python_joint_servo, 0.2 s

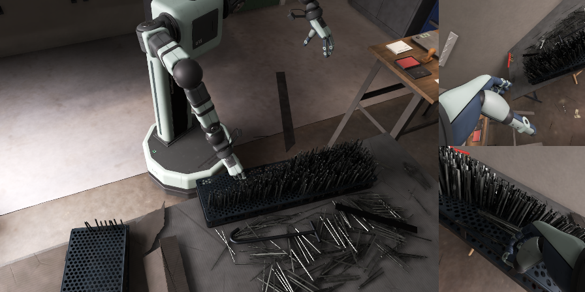R joints 104 19 12 100 -1 37 14, 543 -208 57, 18 38 -91, 89 -45 -1, 0, tips 14 32 90, 16 44 92, 5 37 58, -8 35 51. L joints 152 41 48 113 60 -8 -23, 504 221 409, 0 0 -100, -100 0 0, 81, tips 13 10 103, 18 -89 104, 3 -89 105, -11 -90 102. Torso joints 622. Base. Camera 987 -880 1161, -42 49 -76, 73 68 4
right.servo_j([1.812, 0.332, 0.201, 1.744, -0.011, 0.646, 0.240])
right.gripper.move(0.000)
right.move_thumb(0.014, 0.032, 0.090)
right.move_index(0.016, 0.044, 0.092)
right.move_middle(0.005, 0.037, 0.058)
right.move_ring(-0.008, 0.035, 0.051)
left.servo_j([2.654, 0.713, 0.831, 1.976, 1.043, -0.134, -0.395])
left.gripper.move(0.081)
left.move_thumb(0.013, 0.010, 0.103)
left.move_index(0.018, -0.089, 0.104)
left.move_middle(0.003, -0.089, 0.105)
left.move_ring(-0.011, -0.090, 0.102)
torso.move(0.622)
base.move(0.000, 0.000, 0.000)

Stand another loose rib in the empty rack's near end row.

right.servo_j([1.854, 0.295, 0.224, 1.763, 0.115, 0.622, 0.284])
right.move_thumb(0.015, 0.035, 0.089)
right.move_index(0.016, 0.041, 0.091)
right.move_ring(-0.008, 0.034, 0.051)
left.servo_j([2.655, 0.714, 0.831, 1.976, 1.043, -0.134, -0.396])
